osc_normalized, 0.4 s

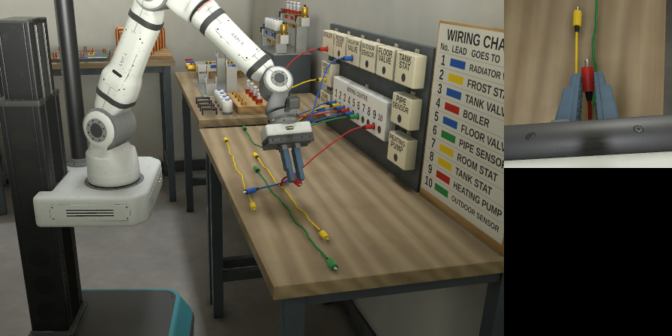R 543 -319 100, 18 -54 -82, -94 -33 1, 12. Base. Camera 417 -1463 526, 2 94 -33, 100 -2 0

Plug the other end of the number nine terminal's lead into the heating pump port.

[0.254, 0.231, 0.123, -0.003, 0.000, 0.432, 1.00, 0.000, 0.000, 0.000]
